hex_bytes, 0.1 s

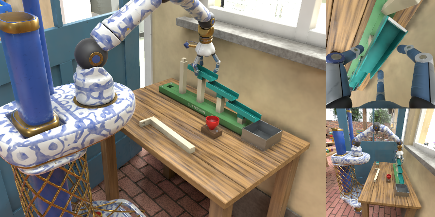R 205 588 1462, 6 98 19, 76 -16 62, 87, tips 0 -51 147, 44 26 147, -44 26 147. Base. Camera 800, 1 48 88, 100 -1 0

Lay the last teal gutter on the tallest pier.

82A803787800809793640800800800800800800800800800800800800
